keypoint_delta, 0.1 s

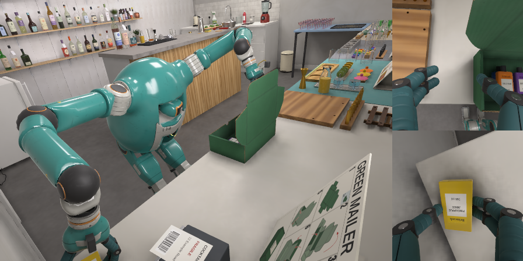R -291 503 316, -16 98 -12, 79 20 58, 48, tips 0 -34 145, 12 31 146, -12 31 146. L 265 380 982, 36 87 -34, -67 -1 -74, 65, tips 0 41 145, 12 -41 147, -12 -40 147. Base. Camera 1326, -5 47 88, 99 11 0

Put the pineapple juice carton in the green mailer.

R500479499509501508485496490t500508499i500494499m500494499 L500500499497500498503500504t500500500i500500500m500500500 B500500500
